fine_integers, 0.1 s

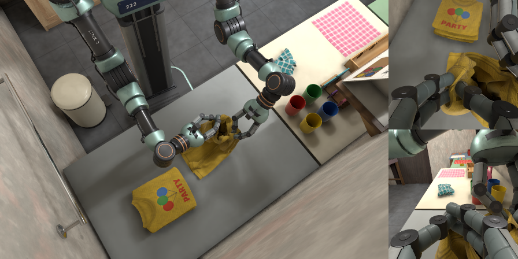R 506 43 234, -22 95 -24, 98 22 0, 0, tips 0 -4 145, 12 -1 146, -12 2 148. L 579 91 213, 17 -65 -74, -97 -26 0, 0, tips 0 10 147, 12 -7 147, -12 -6 148. Base. Camera 802 -203 1197, -29 16 -94, 45 89 1
50556,4305,23400,-11973,-14944,-9369,0,0,-381,14506,1151,-69,14626,-1151,250,14752,57944,9097,21278,20494,-15766,7853,0,0,976,14654,1151,-665,14730,-1152,-610,14800,0,0,0

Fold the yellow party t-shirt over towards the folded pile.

50918,5248,22517,-11799,-14679,-9645,0,0,825,13903,1152,-913,14233,-1151,-1021,14113,58479,10321,20759,20328,-15915,7779,0,0,-485,14003,1151,425,14232,-1151,589,14252,-2,1,4
